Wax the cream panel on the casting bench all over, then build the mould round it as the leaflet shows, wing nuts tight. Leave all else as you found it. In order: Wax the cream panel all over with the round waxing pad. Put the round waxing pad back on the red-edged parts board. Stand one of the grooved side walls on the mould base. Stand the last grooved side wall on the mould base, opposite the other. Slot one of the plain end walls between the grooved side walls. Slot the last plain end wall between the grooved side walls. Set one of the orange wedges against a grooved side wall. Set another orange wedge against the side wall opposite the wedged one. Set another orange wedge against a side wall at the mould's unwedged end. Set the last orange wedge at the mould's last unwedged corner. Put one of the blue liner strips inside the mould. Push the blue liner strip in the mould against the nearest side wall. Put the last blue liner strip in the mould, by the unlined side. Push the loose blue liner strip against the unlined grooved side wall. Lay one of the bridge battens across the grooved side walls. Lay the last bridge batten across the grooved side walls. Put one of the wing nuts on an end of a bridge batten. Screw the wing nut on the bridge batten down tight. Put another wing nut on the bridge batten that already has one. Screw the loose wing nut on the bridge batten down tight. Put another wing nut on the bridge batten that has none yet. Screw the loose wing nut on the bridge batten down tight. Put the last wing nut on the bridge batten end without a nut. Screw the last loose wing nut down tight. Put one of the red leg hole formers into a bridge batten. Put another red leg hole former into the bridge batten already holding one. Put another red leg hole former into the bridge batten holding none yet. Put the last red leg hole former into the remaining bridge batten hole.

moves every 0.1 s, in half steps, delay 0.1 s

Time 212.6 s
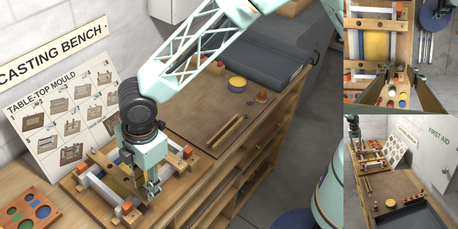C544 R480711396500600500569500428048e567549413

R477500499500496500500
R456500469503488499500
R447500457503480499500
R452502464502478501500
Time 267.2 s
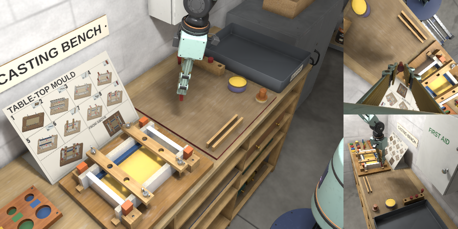C544 R506693488486599503493502400024e600529456

R444498398
R443498399
R445500401
R445500401
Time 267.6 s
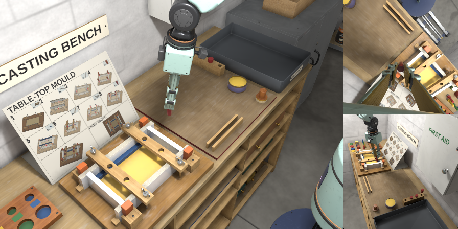C544 R495692467486599503493502400024e594531447

R445502401
R443502399
R443502399
R443504399
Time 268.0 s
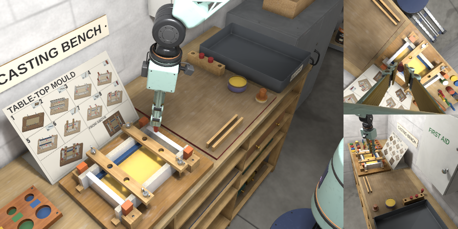C544 R484692447486599503493502400024e587534438

R443508399
R445508401
R447510402
R446512406
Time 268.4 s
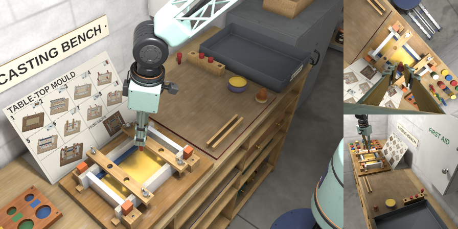C544 R473693426486599503493502400024e579539428

R455518419
R465522440
R479526465
R491530485
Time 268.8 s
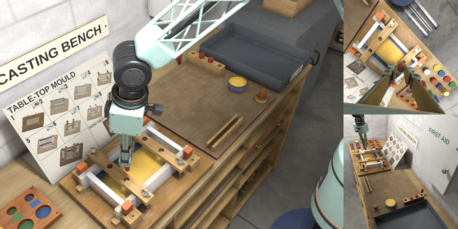C544 R464696410486599503493502400024e572545420

R498528499
R501522503
R499510502
hold
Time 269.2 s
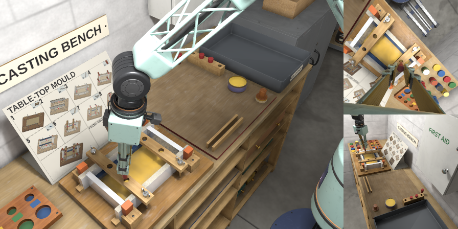C544 R463701408485599501493500400024e569547419

R500500500
hold
hold
R503504499
R503510499
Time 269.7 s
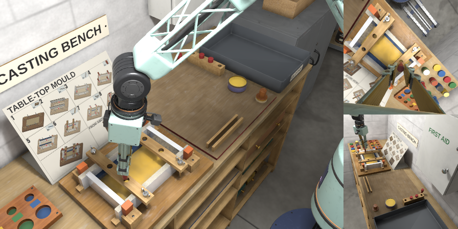C544 R463702408485599501493500400024e569547419

R503516499
R500520500
R500528500
R500536500
